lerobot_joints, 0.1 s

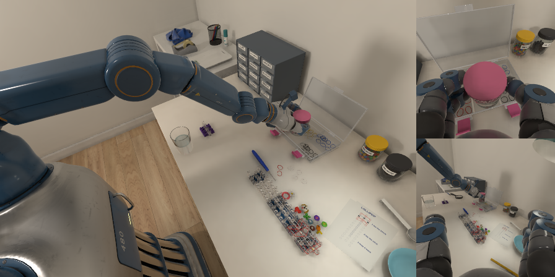R joints 55 51 6 91 66 78 -66, 478 -357 253, 61 79 -7, 79 -61 4, 115, tips 0 -72 116, 15 70 117, -15 70 117. L joints -9 88 -24 54 159 18 -70, 775 72 117, 83 -19 -52, -22 -98 0, 47, tips 0 35 116, 15 -34 117, -15 -34 117. Torso joints 256. Camera 367 -271 622, 18 64 -75, 89 -43 -15
{"right_j1.pos": 55.4, "right_j2.pos": 51.4, "right_j3.pos": 6.2, "right_j4.pos": 90.7, "right_j5.pos": 66.2, "right_j6.pos": 77.6, "right_j7.pos": -65.8, "right_grip.pos": 100, "right_thumb_x.pos": 0.0, "right_thumb_y.pos": -71.6, "right_thumb_z.pos": 115.8, "right_index_x.pos": 15.3, "right_index_y.pos": 70.4, "right_index_z.pos": 117.4, "right_middle_x.pos": -15.3, "right_middle_y.pos": 70.4, "right_middle_z.pos": 117.4, "left_j1.pos": -9.3, "left_j2.pos": 87.7, "left_j3.pos": -23.5, "left_j4.pos": 53.5, "left_j5.pos": 159.4, "left_j6.pos": 18.2, "left_j7.pos": -69.7, "left_grip.pos": 41, "left_thumb_x.pos": 0.0, "left_thumb_y.pos": 35.5, "left_thumb_z.pos": 115.7, "left_index_x.pos": 15.3, "left_index_y.pos": -34.5, "left_index_z.pos": 117.2, "left_middle_x.pos": -15.2, "left_middle_y.pos": -33.7, "left_middle_z.pos": 117.1, "t1.pos": 256.1}

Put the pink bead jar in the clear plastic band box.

{"right_j1.pos": 55.4, "right_j2.pos": 51.5, "right_j3.pos": 6.2, "right_j4.pos": 90.6, "right_j5.pos": 66.2, "right_j6.pos": 77.6, "right_j7.pos": -65.8, "right_grip.pos": 100, "right_thumb_x.pos": 0.0, "right_thumb_y.pos": -71.6, "right_thumb_z.pos": 115.8, "right_index_x.pos": 15.3, "right_index_y.pos": 70.4, "right_index_z.pos": 117.4, "right_middle_x.pos": -15.3, "right_middle_y.pos": 70.4, "right_middle_z.pos": 117.4, "left_j1.pos": -6.5, "left_j2.pos": 90.8, "left_j3.pos": -21.6, "left_j4.pos": 46.8, "left_j5.pos": 156.1, "left_j6.pos": 15.2, "left_j7.pos": -68.4, "left_grip.pos": 28, "left_thumb_x.pos": 0.0, "left_thumb_y.pos": 27.5, "left_thumb_z.pos": 113.6, "left_index_x.pos": 15.2, "left_index_y.pos": -26.9, "left_index_z.pos": 115.3, "left_middle_x.pos": -15.2, "left_middle_y.pos": -27.5, "left_middle_z.pos": 115.6, "t1.pos": 256.2}
